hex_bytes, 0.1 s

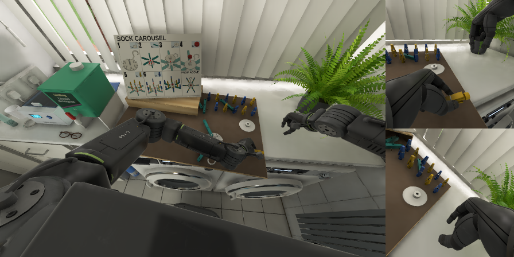R 394 452 319, 0 100 0, 13 0 99, 15, tips 12 20 104, 13 58 105, 5 37 63, -8 34 55, -18 33 50. L 276 525 250, 69 71 -12, -17 0 -98, 0, tips 13 -30 105, 14 -50 105, 5 -37 57, -8 -34 51, -18 -33 46. Base. Head 13 54. Camera 575, 0 81 58, 100 0 0

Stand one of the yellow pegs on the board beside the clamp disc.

800800800800800800D0B80080080080080080080080080080080080080080080080B7C27CE7586E68F6FFF8008008008008008008017FF7F3800800800800800800800800800800800
